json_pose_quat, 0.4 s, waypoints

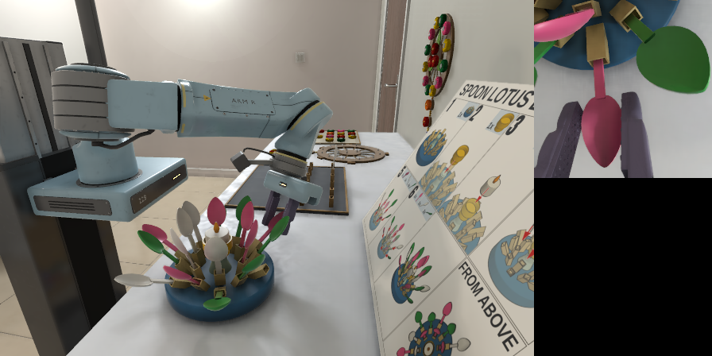R 557 -204 65, -28 -34 -90, -77 63 0, 32. Camera 663 -674 315, -21 92 -33, 98 21 -4
{"arm": {"position": [0.557, -0.204, 0.065], "rotation": [0.204, 0.417, -0.881, 0.096], "gripper": 0.032}}

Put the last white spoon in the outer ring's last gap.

{"arm": {"position": [0.558, -0.201, 0.069], "rotation": [0.203, 0.418, -0.880, 0.096], "gripper": 0.039}}
